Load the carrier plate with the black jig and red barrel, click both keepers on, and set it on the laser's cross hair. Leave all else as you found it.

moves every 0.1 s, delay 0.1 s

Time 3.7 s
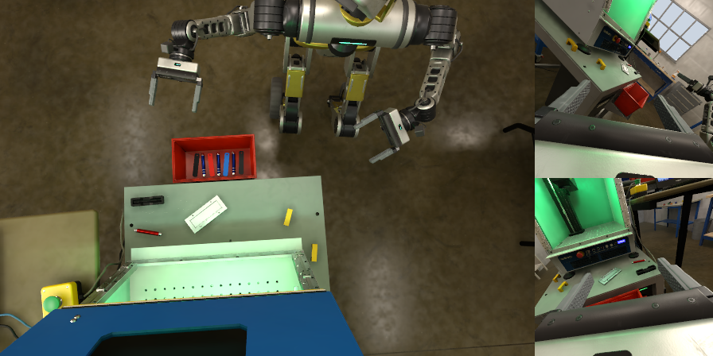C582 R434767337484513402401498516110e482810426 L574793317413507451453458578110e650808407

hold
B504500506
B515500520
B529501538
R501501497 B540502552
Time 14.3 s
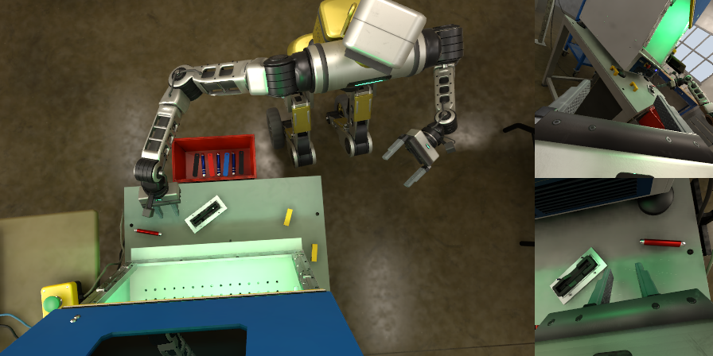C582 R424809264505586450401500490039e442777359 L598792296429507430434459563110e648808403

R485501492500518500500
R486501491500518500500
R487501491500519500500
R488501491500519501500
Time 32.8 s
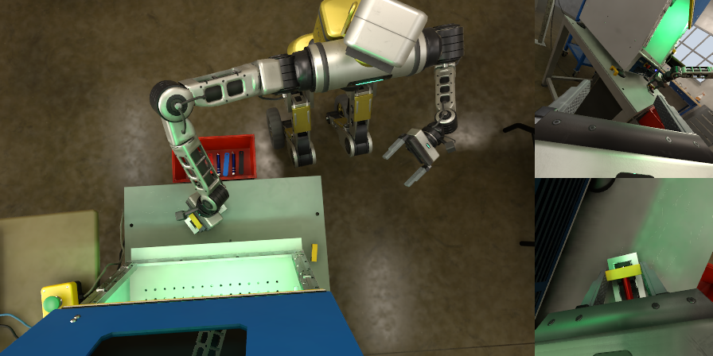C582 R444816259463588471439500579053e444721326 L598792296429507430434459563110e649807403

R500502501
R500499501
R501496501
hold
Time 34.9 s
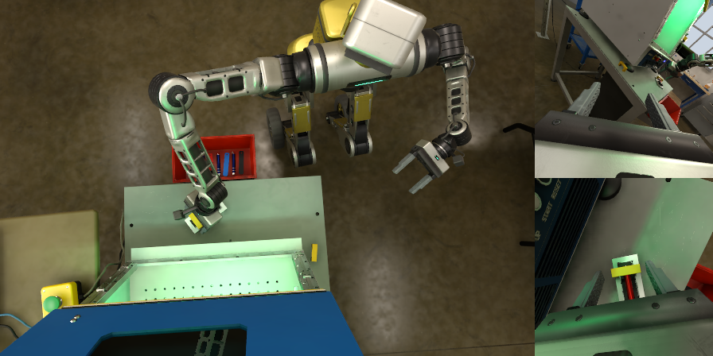C582 R445807260465589470435500576071e446714330 L605794286427521435433465565078e659806389

R523483509499483501500e508480514 L530505465506506483500
R528487511499482501500e506484514 L530505465506506483500
R530491512499482501500e505488513 L530506465505506483500
R531493512498482501500e504490512 L529506465505507483500
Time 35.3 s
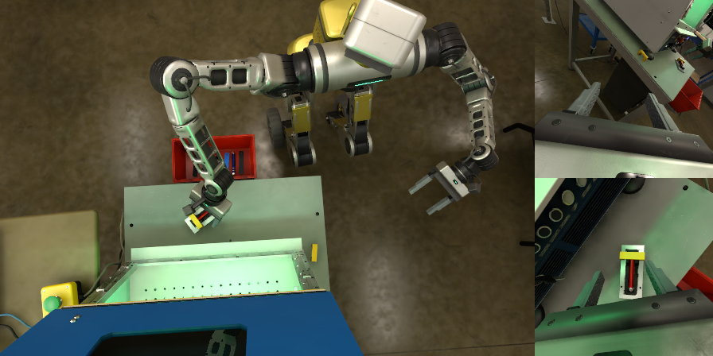C582 R455800263472587461419500558071e449705335 L617797271429544445432476569078e670799367

R530494512498482501500e503492511 L530505465505507483500
R529494511499483501500e503493511 L530505465504506483500
R526495510499485500500e503494510 L529505465504506483500
R521494508499488500500e503494509 L528505466504506484500
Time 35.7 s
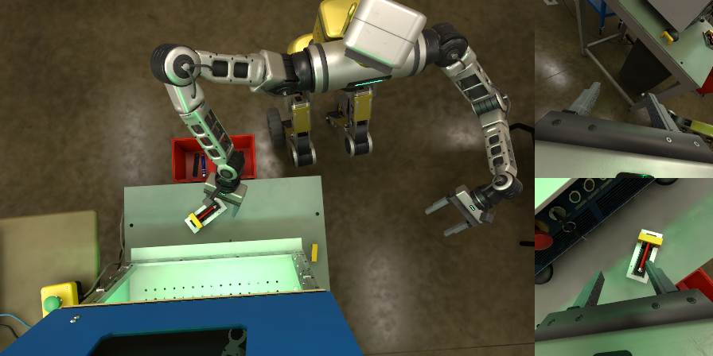C582 R468797269482586452406500534071e450701341 L630799256438565456435488575078e672790347

R516495507499491500500e503494507 L526503471503505485500
R512496505499493500500 L522503475502504487500
L517503480502503490500
R501499500500499500500 L512502486501502493500
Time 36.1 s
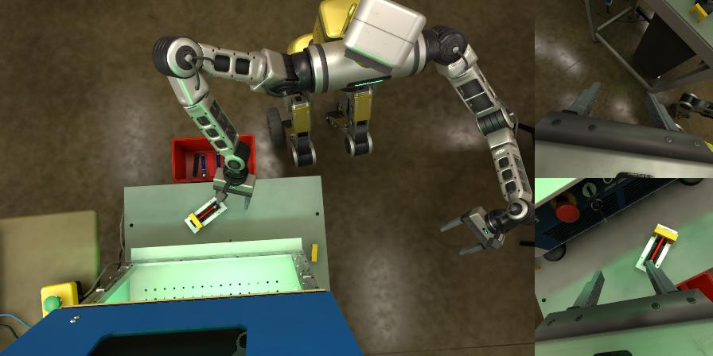C582 R475795272489585448402500520071e452699344 L642801243450579465440497580078e669779331

L507501493500501496500
hold
hold
hold
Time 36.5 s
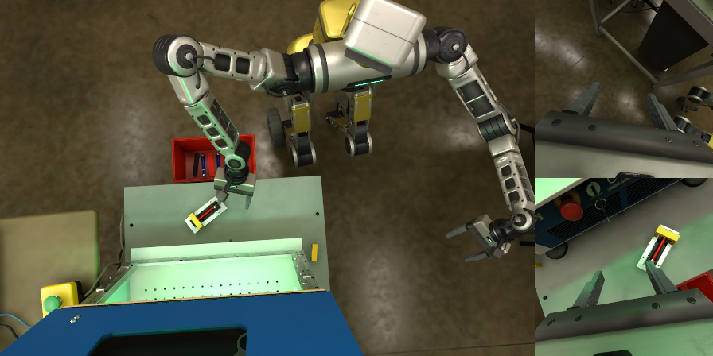C582 R476795272490585448402500519071e452699344 L645802239455583467441500581078e667776327

B499500499
B498500493
B497500483
B496500470
R500500501 L498500499 B493500459
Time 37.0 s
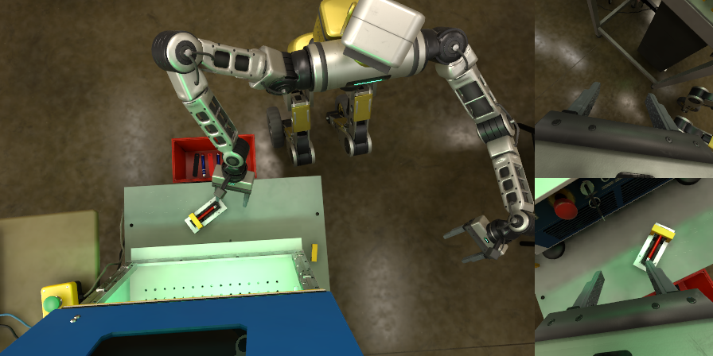C582 R473795275488585449402500521071e451699347 L642802238454583468443500582078e666776325

R499500501 B491501448
R499500501 B490501439
B489501432
L499500500 B488500428
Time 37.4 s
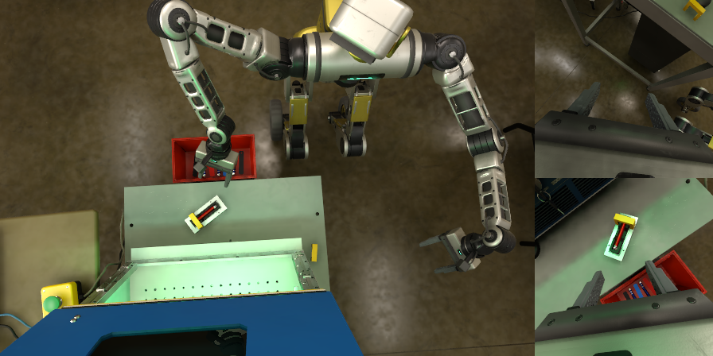C582 R458795293481585451407500536071e448699368 L619802231449583475456500590078e656776313

R500500501 B487501425
B487501424
B488501424
B488501428
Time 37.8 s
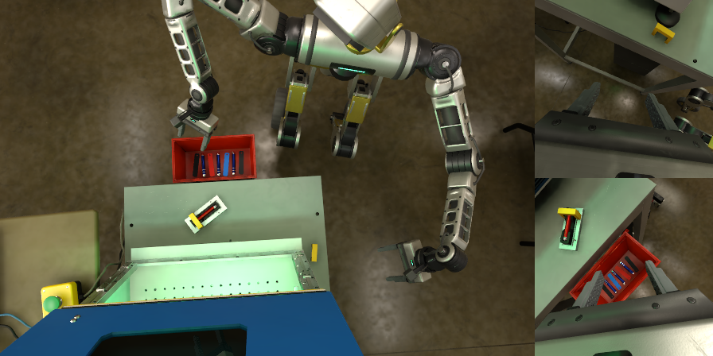C582 R442795324470585456417500556071e449699399 L584802227445583487478500598078e639776299

B489501433
B490500441
B492500450
B494500460
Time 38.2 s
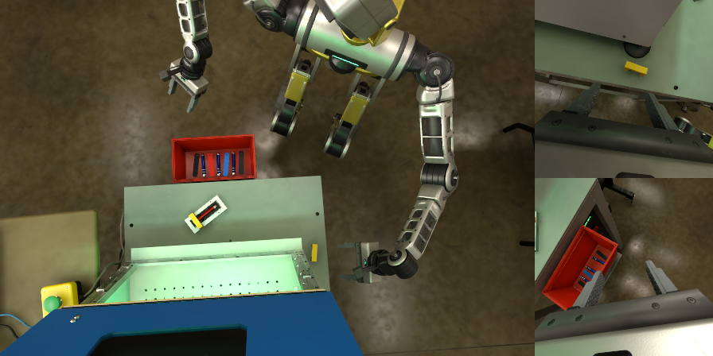C582 R433795354462585463430500572071e455699427 L553802230444583499498500600078e621776289

R500500499 L501500499 B495500471
B497500483
R500500499 L502500500
hold
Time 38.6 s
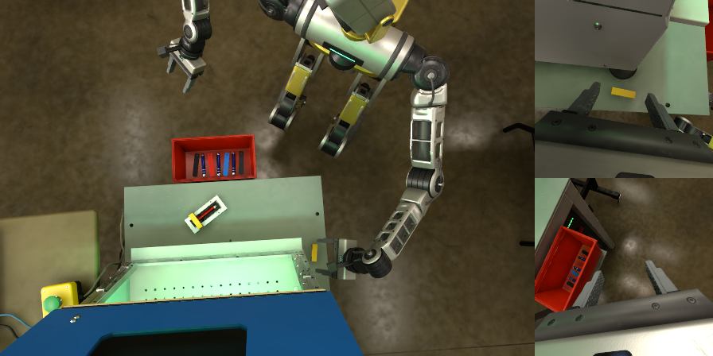C582 R431795368459585467437500578071e460699439 L539802234444583504508500600078e612776286

hold
R500500500
hold
hold
L498510501
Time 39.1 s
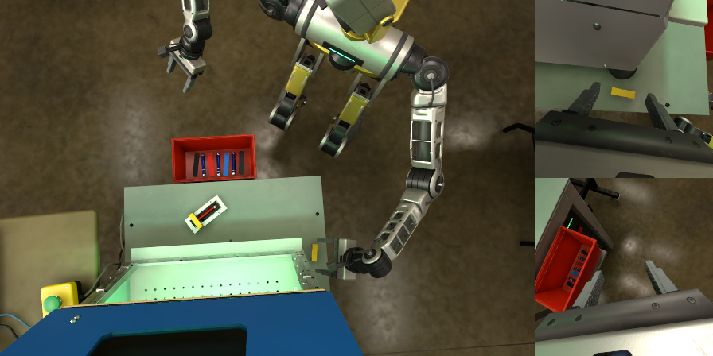C582 R431795368459585467437500578071e460699438 L539802234444583504507500600078e613776286

L495521503
L495529503500499500500
L496530502
L498526502
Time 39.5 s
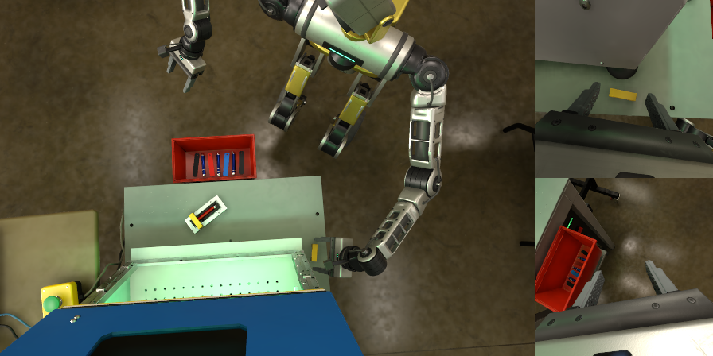C582 R431795368459585467437500578071e460699439 L538809235444583504507500600078e613779288

L499518501
L500509500
hold
hold
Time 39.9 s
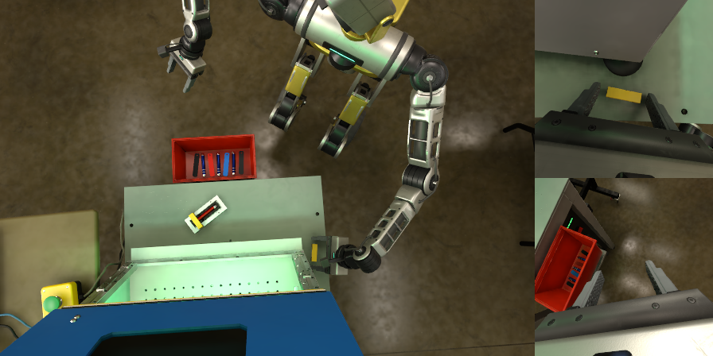C582 R431795368459585467437500578071e460699439 L537818235444583503507500600078e612782289

L500500500500500500460
L500500500500500500460
L500500500500500500460
L500500500500500500490
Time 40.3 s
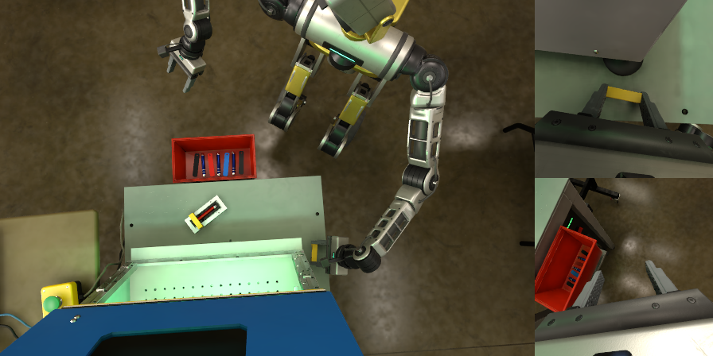C582 R431795368459585467437500578071e460699439 L537818235444583503507500600053e612782289

L500500500500500500490
L500500500500500500490
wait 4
L500493500
L501486502
L503484510500499500500
L503487521500498500500
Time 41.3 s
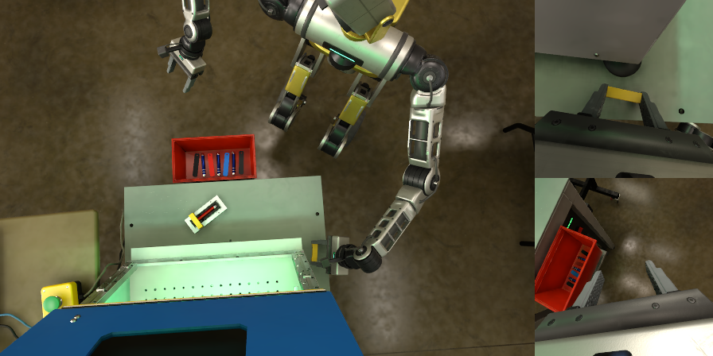C582 R431795368459585467437500578071e460699439 L537815235444583503507500600054e613781289

L499491532501497500500
L491493539501496500500
L480495541501495500500e502513509
L470495538500494500500
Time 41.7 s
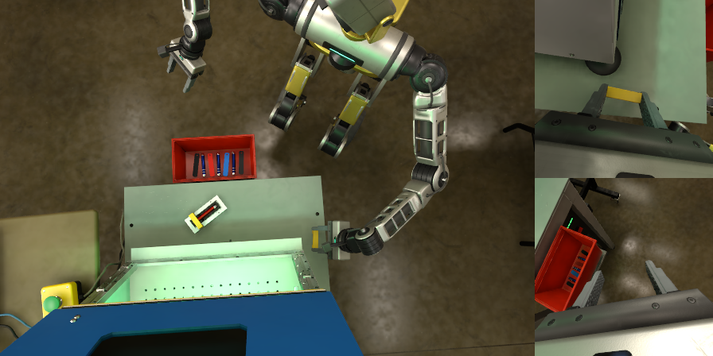C582 R431795368459585467437500578071e460699439 L535810250444583500501500600054e620786293

L461495532500493500500
L456495526500493500500
L454495521500492500500
L453496517500491500500
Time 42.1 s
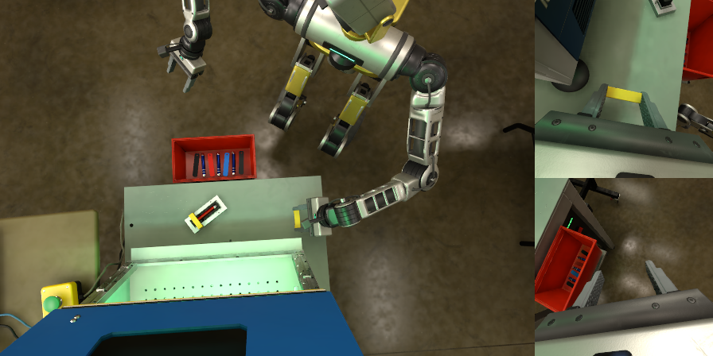C582 R431795368459585467437500578071e460699439 L521808262444583495492500600054e612788293

L451496513500490500500
L450495511500490501500
L450495508500489501500e452496507
L450496506500488500500
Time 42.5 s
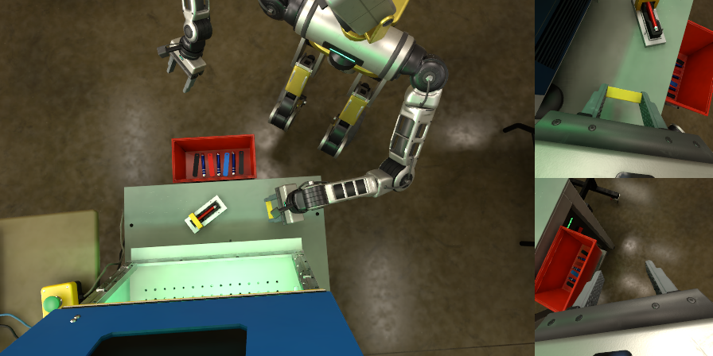C582 R431795368459585467437500578071e460699439 L499806268445583487477500597054e594787294

L450497505500487500500
L450497504499486500500
L452499502499486500500
L454500501499486501500e458469513
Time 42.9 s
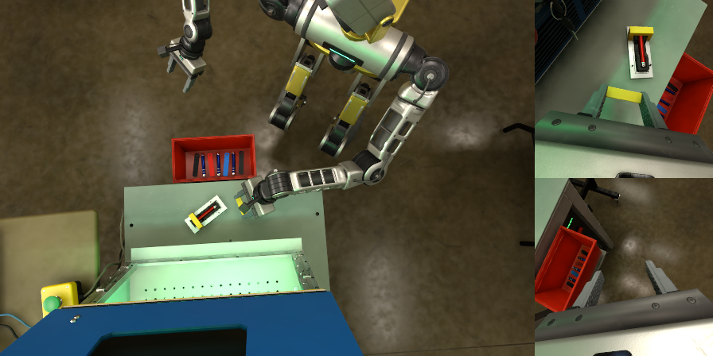C582 R431795368459585467437500578071e460699438 L477805271449583477459500591054e572782299

L461503500500487501500e465465511
L470506499500489500500e471470514
L482510499500493500500e481481511
L492512499500496501500e491492505
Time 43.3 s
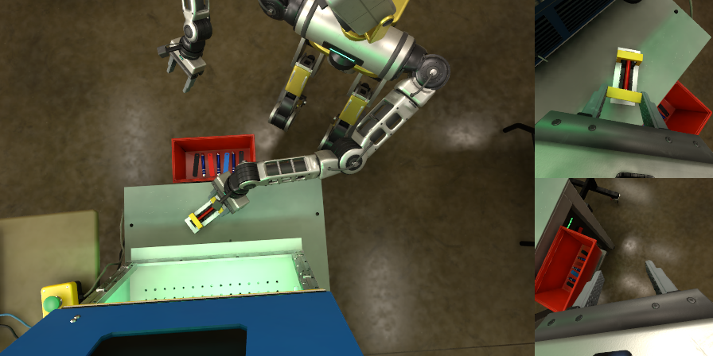C582 R431795368459585467437500578071e460699439 L460806271454583468442500582054e555769305

L498509498500498501500e498499502
L500503499500499500500e499499500
hold
hold
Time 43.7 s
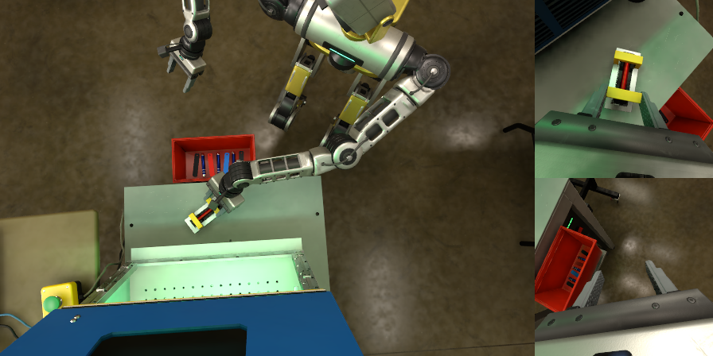C582 R431795368459585467437500578071e460699438 L458809271455582466439500579054e553766306

hold
hold
L500501499
L501503498
L500504498e500497499
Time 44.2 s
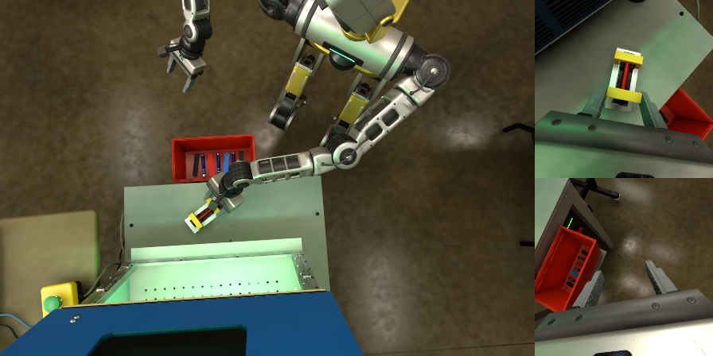C582 R431795368459585467437500578071e460699438 L458809271455583466439500579054e553766306

L500505499e499496499
L500506500
L500509501
L500509500
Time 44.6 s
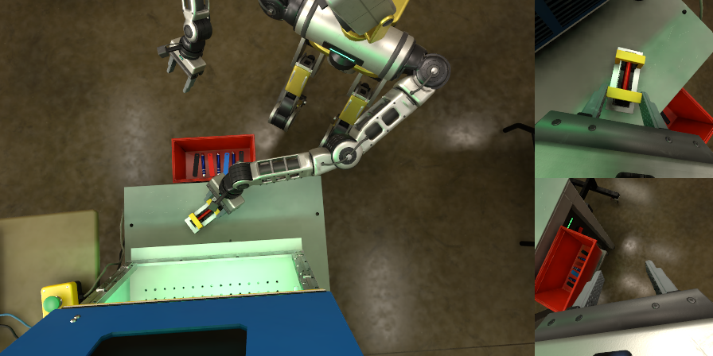C582 R431795368459585467437500578071e460699439 L458812270455583466439500579054e553766307

L500507500
L500507499
L499508499
L499509499
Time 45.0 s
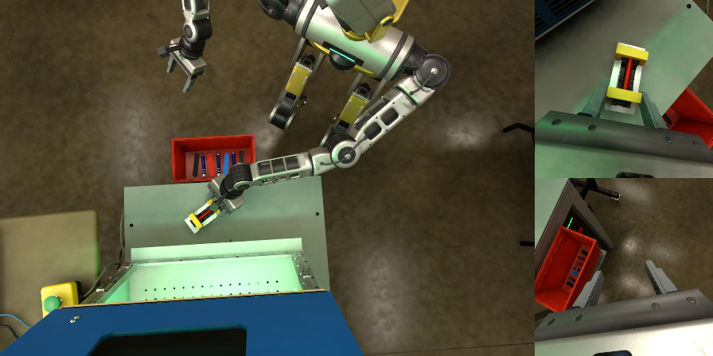C582 R431795368459585467437500578071e460699439 L458815270455583466439500579054e553767307

L499511499
hold
L500511499
L500510499501499499500
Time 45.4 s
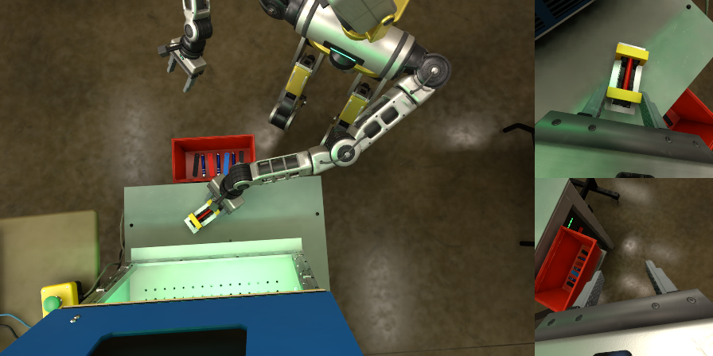C582 R432795368459585467437500578071e460699439 L458815270455582465439500579054e552767308

hold
L501506499
L502502500
L502498500
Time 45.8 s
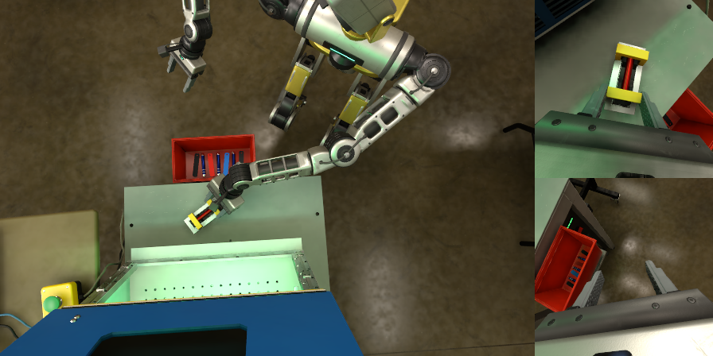C582 R431795368459585467437500578071e460699439 L458815270455582465439500579054e552767307

L502496501
L500495500
L499496500
hold
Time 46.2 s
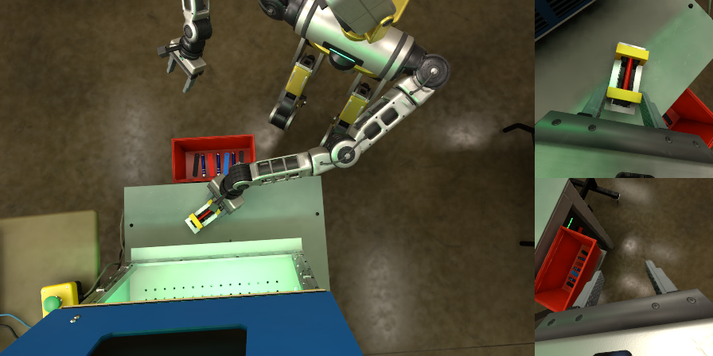C582 R431795368459585467437500578071e460699439 L458814270456583466438500579054e552766307

hold
L500501500
L500503500500500501518
hold
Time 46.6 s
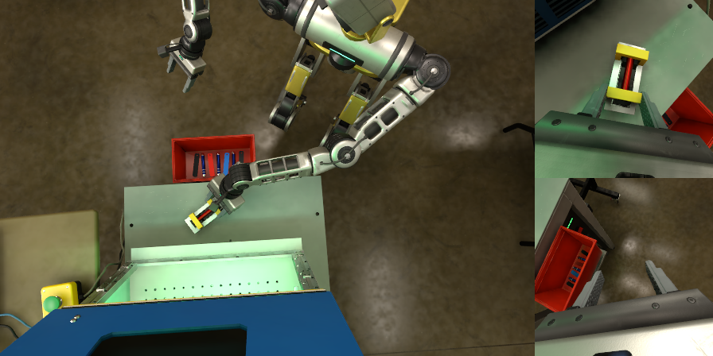C582 R431795368459585467437500578071e460699439 L458815270456583466438500579054e552766307

hold
L500501500
L500500500
L500491500
L501481500
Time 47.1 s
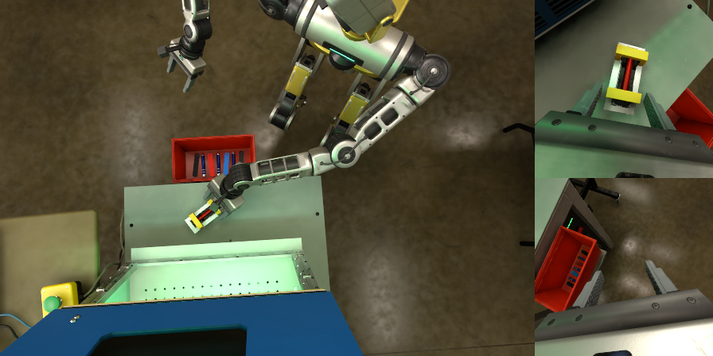C582 R431795368459585467437500578071e460699439 L458814270456583466438500579072e553767307

L505477501
R499500500500499500538 L512479501500499499500
R496500501499497501500 L525482502500498499500
R493501502499493501500 L538484503500497500500
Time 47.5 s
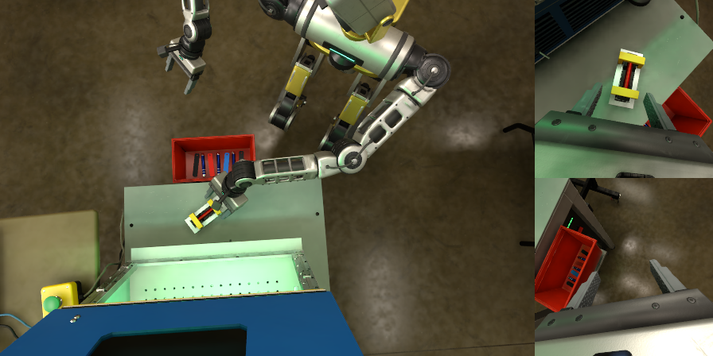C582 R431795368459585467436500577100e460699439 L462805271456583465438500578072e556764303

R489502504498489502500 L548488504500497500500
R485502505497486503500 L552492505500497500500
R483502506496484503500 L554494505500497500500
R483503506496483503500 L554495505500496499500
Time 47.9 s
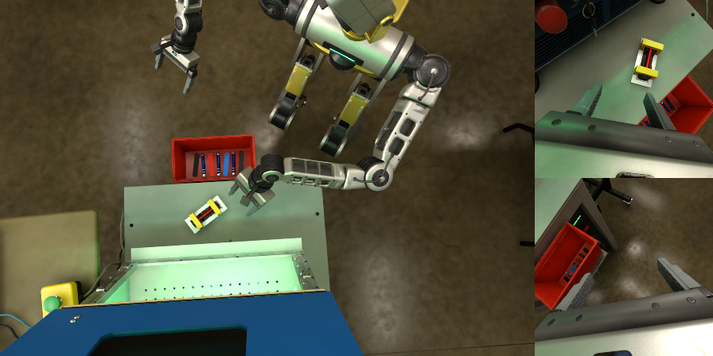C582 R426796370463582456424500565109e461699441 L483800273457582462434500575072e574768291

R482503506496482503500 L554497505501496499500
R482503507496482503500 L554498505501497500500
R483502507496483502500 L554498504501497500500
R483502506496483502500 L554497505500496499500
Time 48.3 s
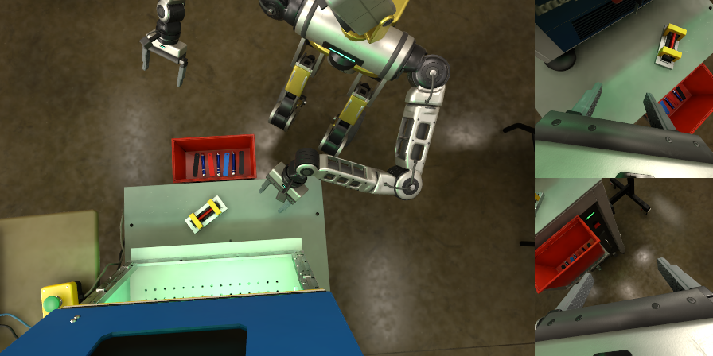C582 R418797373474578443409500542109e461698440 L506798275459582460430500572072e595772285

R483503506496483502500 L553497505500496499500
R485503507495483501500 L551498505501497499500
R487502506496485500500 L545496504501497500500
R489502505497488500500e489508490 L539496503500497500500
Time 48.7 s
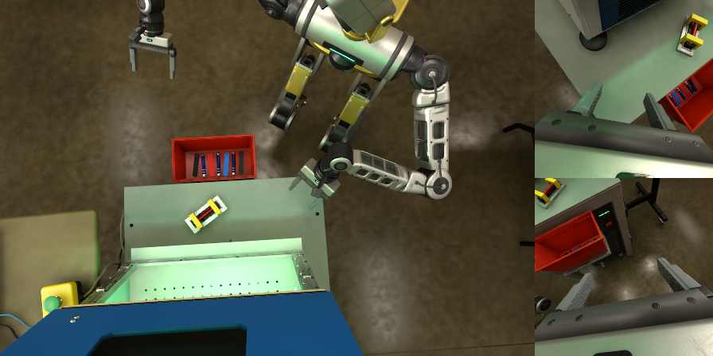C582 R410798376490573432401500515109e455702436 L531796277461582458426500568072e620771286

R491502503497491501500e491507490 L530497502
R493501502498493501500e493505493 L521498502501499499500
L511498501
hold
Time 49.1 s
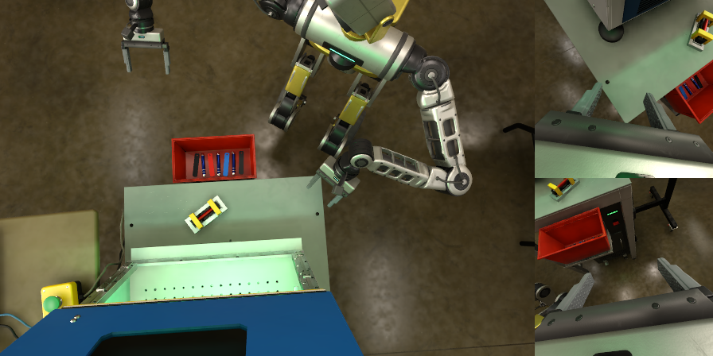C582 R407799377497571430400500504109e452704433 L541794278462582457425500566072e629770287

R500500500
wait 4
R500500499
hold
hold
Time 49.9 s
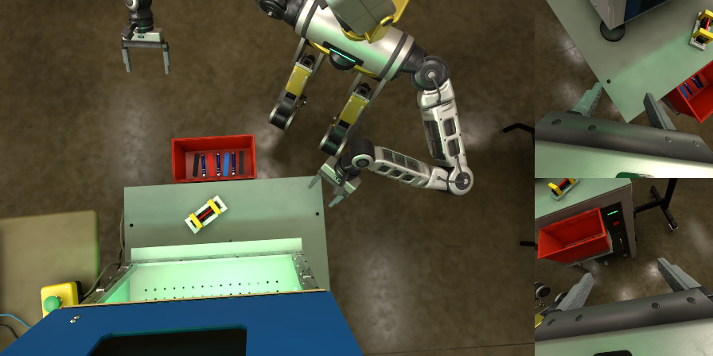C582 R407799377497571430400500504109e452704432 L541794278463582458425500566072e629769287

hold
B501500503
B502500511
B504500523
R500500499 L501500500 B506500536
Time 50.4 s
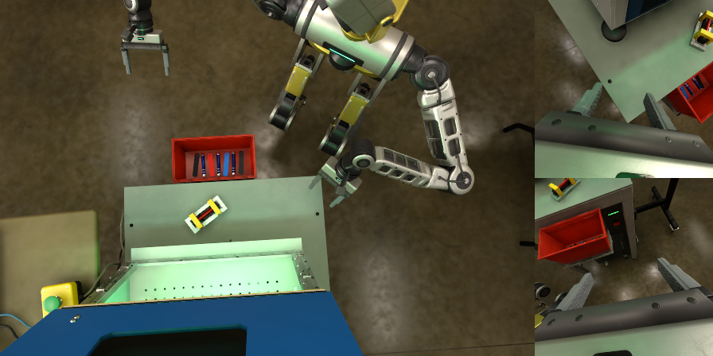C582 R407799374498571430400500503109e451704431 L542794278463582457424500565072e630770288

B508500547
R500500499 L501501500500499500500 B509501556
R500500499 B510501564
R500500499500499500500 L501500500 B512501570
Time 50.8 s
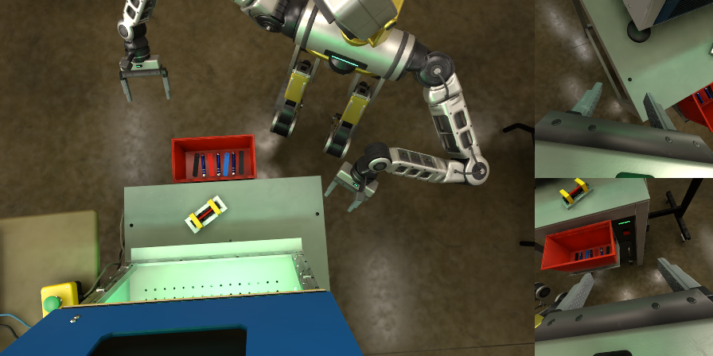C582 R410799350507571430401500490109e446704412 L557794273470582452416500554072e643770295

B513501574
B513501576
B512501576
R500499500 L500500500 B512501574
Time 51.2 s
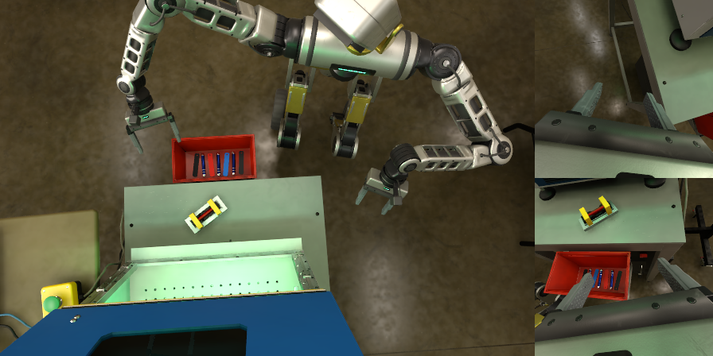C582 R421799312523571433406500467109e442704380 L581794269481582447406500534072e660769310

B511500570
B511500564
B509501556
R500500501 B508501546
